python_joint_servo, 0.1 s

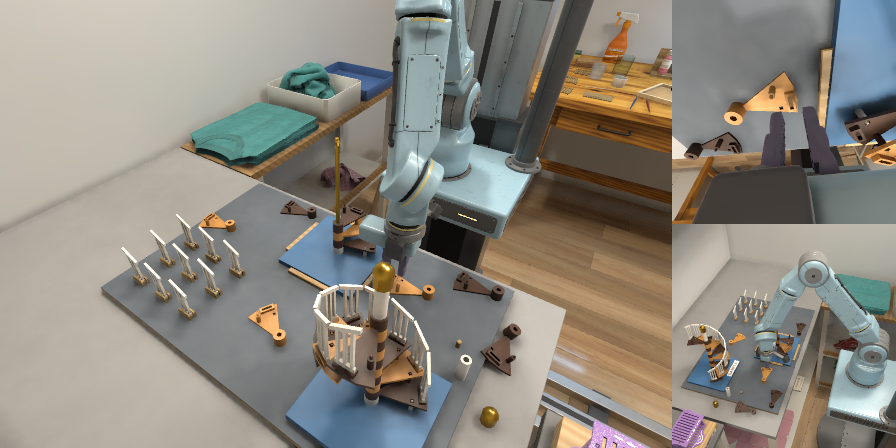R joints -2 35 13 122 -25 29 19, 475 96 56, 0 0 -100, 7 -100 0, 19. Torso joints 503. Base. Camera 939 285 566, -63 -45 -64, -57 82 -1
arm.servo_j([-0.043, 0.608, 0.235, 2.128, -0.442, 0.504, 0.326])
arm.gripper.move(0.019)
torso.move(0.503)
base.move(0.000, 0.000, 0.000)

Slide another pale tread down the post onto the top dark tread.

arm.servo_j([-0.054, 0.636, 0.219, 2.131, -0.444, 0.468, 0.343])
